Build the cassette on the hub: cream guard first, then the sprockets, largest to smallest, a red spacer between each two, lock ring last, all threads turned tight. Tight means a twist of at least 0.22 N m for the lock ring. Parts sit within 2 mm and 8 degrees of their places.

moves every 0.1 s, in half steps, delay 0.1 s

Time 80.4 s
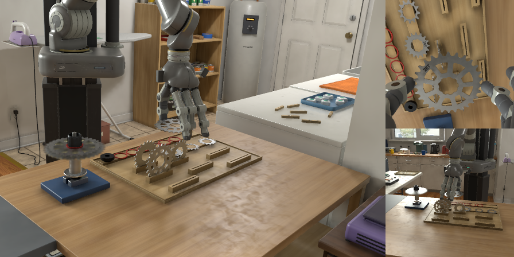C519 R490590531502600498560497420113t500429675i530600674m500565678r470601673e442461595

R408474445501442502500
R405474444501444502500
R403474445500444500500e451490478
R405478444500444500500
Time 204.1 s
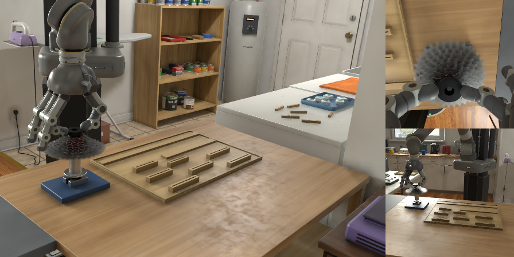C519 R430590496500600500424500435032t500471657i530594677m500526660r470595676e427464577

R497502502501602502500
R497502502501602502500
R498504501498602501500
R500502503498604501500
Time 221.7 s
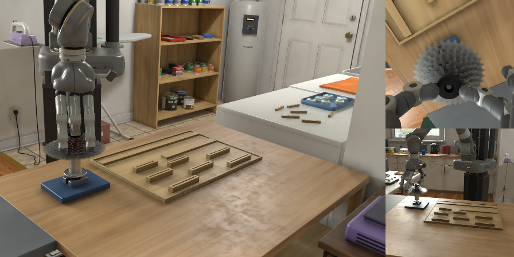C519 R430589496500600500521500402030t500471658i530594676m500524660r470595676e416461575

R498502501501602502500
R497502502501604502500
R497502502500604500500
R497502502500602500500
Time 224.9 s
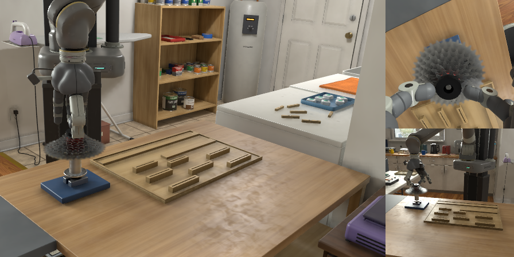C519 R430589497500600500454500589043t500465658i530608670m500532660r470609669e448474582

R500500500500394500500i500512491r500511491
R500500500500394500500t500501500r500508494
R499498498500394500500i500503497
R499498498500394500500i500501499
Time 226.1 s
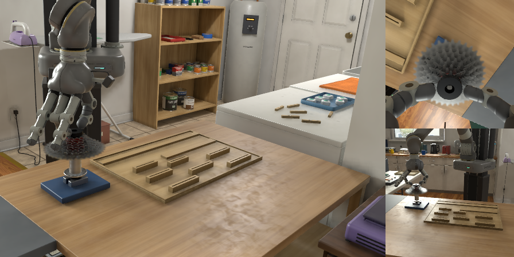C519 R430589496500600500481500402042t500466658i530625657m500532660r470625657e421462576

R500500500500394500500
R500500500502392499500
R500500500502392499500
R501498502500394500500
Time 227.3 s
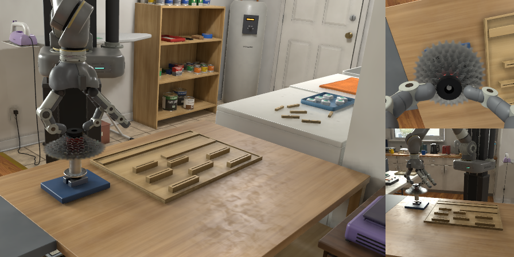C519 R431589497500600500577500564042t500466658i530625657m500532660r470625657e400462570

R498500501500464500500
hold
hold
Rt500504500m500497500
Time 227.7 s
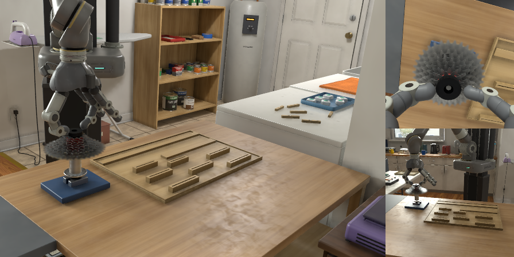C519 R430589497500600500553500585042t500466658i530625657m500532660r470625657e398462570

Rt500506500m500489500
Rm500490500
Rt500504500m500495500
Rt500500499m500498499
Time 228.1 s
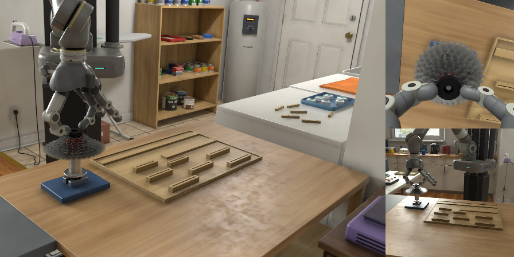C519 R430589497500600500554500584033t500470658i530625657m500526660r470625657e398462570

Rt500505497i500496503m500490495r500497502
Rt500509495i500493506m500483491r500493506
Rt500511495i500493506m500481491r500492506
R500500500500502500500t500513494i500492506m500480490r500492506
R502500499500522500500i500492506r500492506
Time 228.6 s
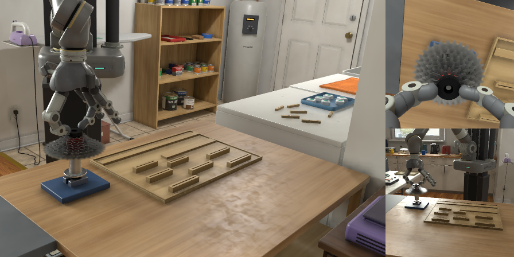C519 R430589497500600500554500584031t500470658i530619662m500524660r470619662e398462570

R502500499500546500500i500492506r500492505
R502500499500572500500i500492505r500492505
R500500497499592498500i500492505r500492505
R500500497499600498500i500492505r500492505
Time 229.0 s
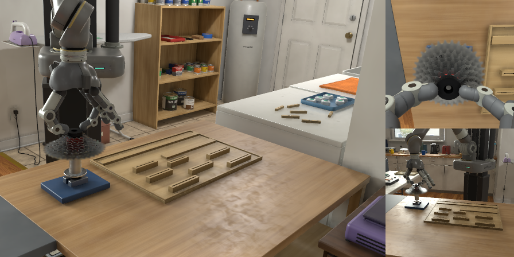C519 R431589497500600500578500562031t500470658i530610669m500524660r470609669e400461570

R499500498500604500500i500492505r500492505
R499500498500604500500r500492504
R499500498500604500500
R499500498500604500500
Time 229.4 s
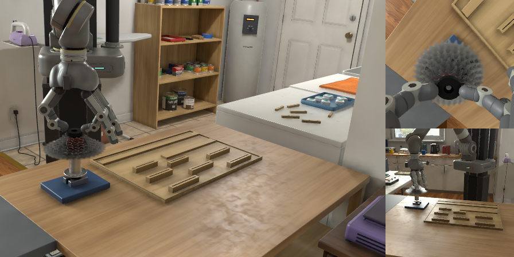C519 R431589497500600500600500499031t500470658i530602674m500525660r470601674e406461572

R497500500500604500500m500479490r500497501
R497500500500602500500
R497500500500604500500
R497502500500604500500
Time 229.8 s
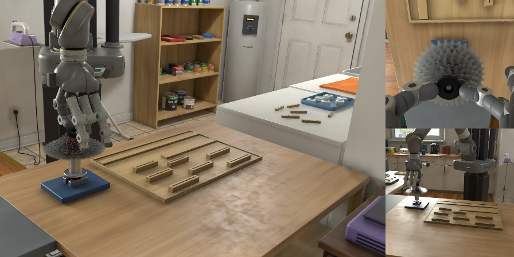C519 R431589496500600500562500421031t500470658i530599675m500525660r470595676e413461574

R496502501500604500500e538504510
R496502501500604500500
R497502502501602502500
R497502502501602502500
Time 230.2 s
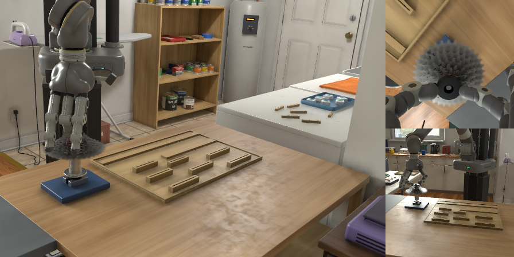C519 R431589496500600500487500401031t500470658i530599675m500525660r470595676e420462576

R497502502500604500500
R498502504500604500500
R498502504500604500500
R498502504501604502500
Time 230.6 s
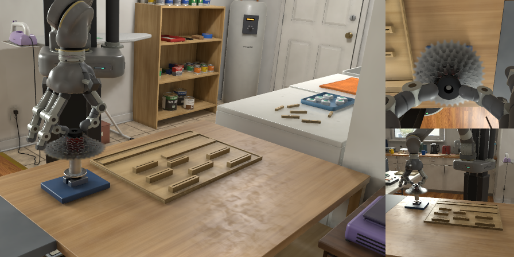C519 R430589496500600500420500440031t500470658i530599675m500524660r470595676e428464577

R499502506501604502500
R499502506500602500500
R501502504500600500500
R501502504501586502500
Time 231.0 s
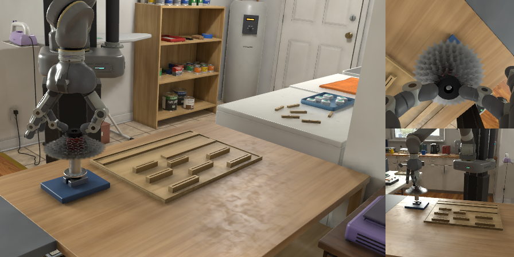C519 R430589496500600500401500514031t500470658i530599675m500524661r470595676e436467579

R501502504501564502500
R502502503500546500500
R502502503500534500500
R501502502500530500500
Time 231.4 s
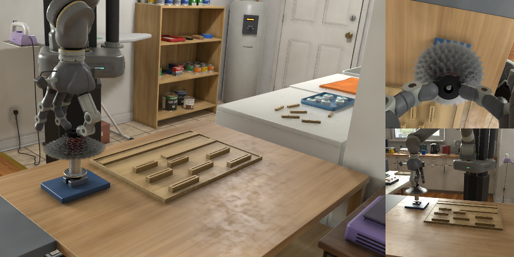C519 R430589496500600500422500562031t500470658i530599675m500524661r470595676e442470581

R501502502500528500500
R501502502500522500500
R501502502500516500500
R501502502500512500500
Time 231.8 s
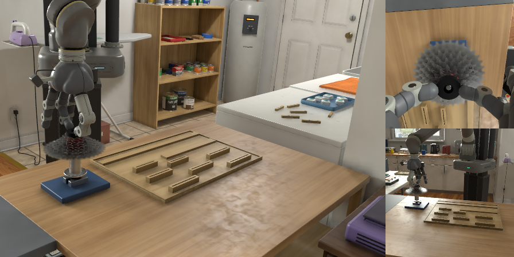C519 R430589497500600499435500576031t500470658i530599675m500524661r470595676e445471582

R501502502502510499500
R500500500500498500500
hold
hold
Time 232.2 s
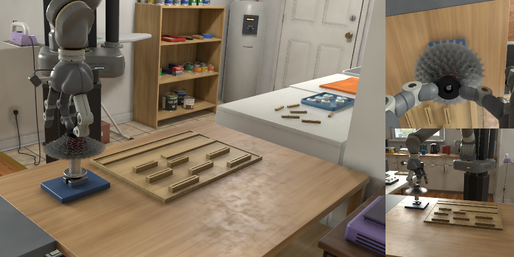C519 R430589497500600500439500579030t500470658i530599675m500524661r470595676e445471582

hold
hold
R501500502500510500500
R503498500500522500500
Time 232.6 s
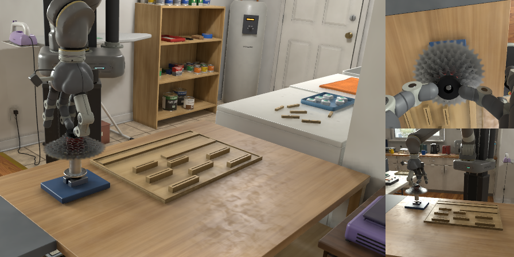C519 R430589497500600499439500579030t500470658i530599675m500524661r470595676e445471582

R503498500500528500500
R503500500500528500500
R504500502502522499500
R505500504502516499500
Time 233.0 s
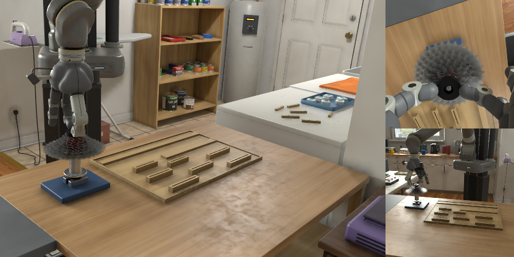C519 R430589496500600500454500589031t500470658i530599675m500525661r470595676e447473582

R500500500500498500500
hold
hold
hold
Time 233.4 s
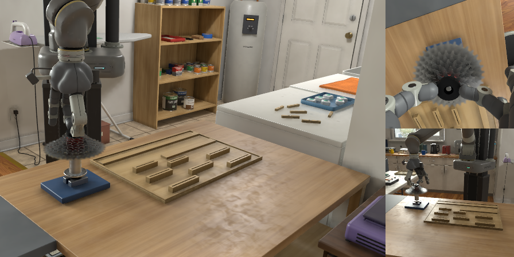C519 R429589496500600500454500589031t500470658i530599675m500525661r470595676e447473582

hold
Rt500510496i500500499m500484492
R503498500t500503499i500500499m500494498
R503494500t500499500i500501500m500501500
R503486500t500498500i500501500m500502500
R501468502t500496500m500504500
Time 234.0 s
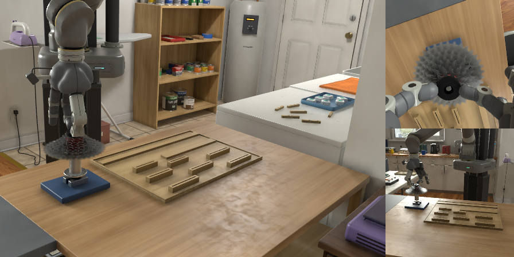C519 R429588496500600500454500589031t500470659i530599674m500525662r470595676e447473582

R498452501t500494500i500502499m500507500r500504498
R500432500t500491504i500514491m500514506r500515492
R500418500t500490508i500515491m500513507r500520489
R500412500i500514491m500509506r500520488
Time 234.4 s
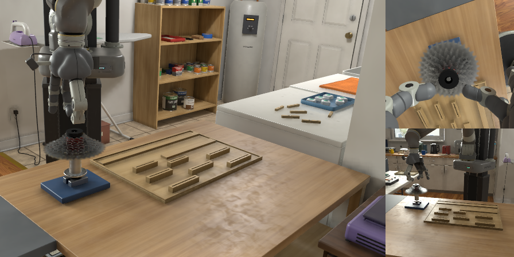C519 R430578496500600500454500589044t500465659i530603673m500532663r470599674e445469586

R500416500i500512491r500516489
R500436500r500510492
R500460500t500498501r500506495
R499482498t500501499i500505496r500503497
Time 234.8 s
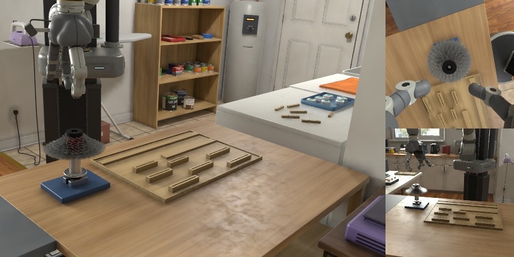C519 R430561497500600500454500589061t500457667i530620662m500541669r470621660e441463591

Rt500501499r500503497
Ri500503497
Ri500503497r500504496
R500500500
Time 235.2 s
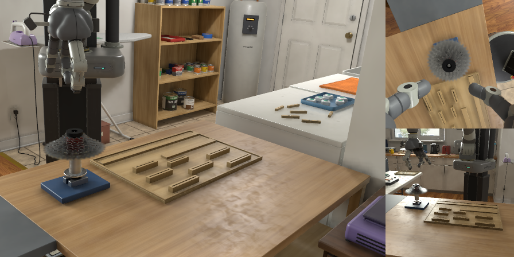C519 R430558496500600500454500589060t500457667i530622659m500541669r470622660e441462591

Ri500504496
hold
hold
Ri500503497
